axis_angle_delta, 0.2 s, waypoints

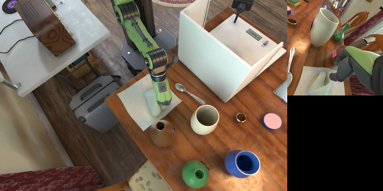R 691 -365 151, -13 -3 -99, 91 -41 -11, 19, tips 15 23 124, 15 70 125, 6 44 74, -10 40 66. Camera 950 -541 983, -37 12 -92, 61 78 -14

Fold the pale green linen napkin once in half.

position: -0.9 0.7 -1.2; rotation: -0.52 -0.16 0.84 9.0; gripper: 0.0; thumb: 0.1 1.9 -0.5; index: 0.2 -1.9 -0.5; middle: 0.0 0.0 -0.3; ring: 0.0 0.1 -0.2
